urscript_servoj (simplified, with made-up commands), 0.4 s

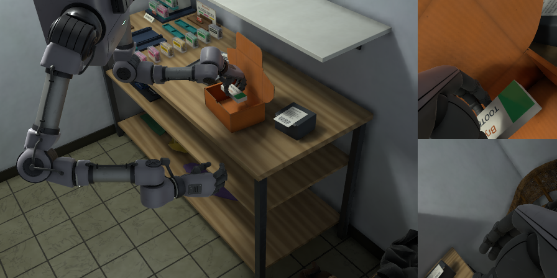R joints -26 33 112 106 -26 0, 387 -218 204, 25 93 -26, 97 -26 0, 26, tips 15 27 124, 22 67 126, 5 67 125, -13 67 122, -32 68 110. L joints -10 -3 103 -32 -67 37, 390 339 112, -10 14 -98, -82 -58 0, 40, tips 16 -19 124, 23 -74 125, 5 -74 125, -13 -73 122, -33 -69 109. Torso joints 595. Base. Camera 585 -1301 1205, -15 76 -63, 99 14 -6
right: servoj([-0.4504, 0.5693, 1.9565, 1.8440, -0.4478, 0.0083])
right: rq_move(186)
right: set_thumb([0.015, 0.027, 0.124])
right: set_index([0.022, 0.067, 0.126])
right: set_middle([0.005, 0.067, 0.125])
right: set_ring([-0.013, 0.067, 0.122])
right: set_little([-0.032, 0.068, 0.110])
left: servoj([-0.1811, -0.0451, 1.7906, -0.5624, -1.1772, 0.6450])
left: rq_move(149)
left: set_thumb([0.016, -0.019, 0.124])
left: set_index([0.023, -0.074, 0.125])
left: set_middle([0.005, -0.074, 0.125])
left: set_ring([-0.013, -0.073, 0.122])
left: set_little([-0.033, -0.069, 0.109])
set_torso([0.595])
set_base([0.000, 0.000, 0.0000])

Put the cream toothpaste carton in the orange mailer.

right: set_thumb([0.015, 0.026, 0.124])
left: servoj([-0.1724, -0.0290, 1.5719, -0.6048, -0.9983, 0.7690])
left: rq_move(188)
left: set_thumb([0.016, -0.033, 0.121])
left: set_index([0.022, -0.067, 0.124])
left: set_middle([0.005, -0.069, 0.124])
left: set_ring([-0.013, -0.071, 0.121])
